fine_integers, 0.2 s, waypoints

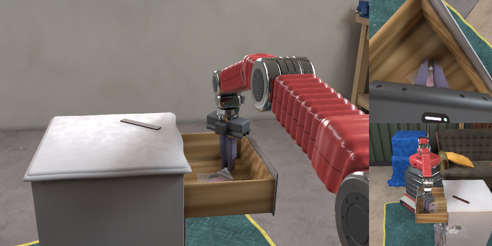R 596 -552 703, -1 -7 -100, -100 6 1, 14. Camera -36 509 1310, 56 -75 -35, -80 -61 0
59573,-55244,70301,21114,-22530,662,1402

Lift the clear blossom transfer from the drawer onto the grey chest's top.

59614,-55000,70539,21118,-22521,638,1402
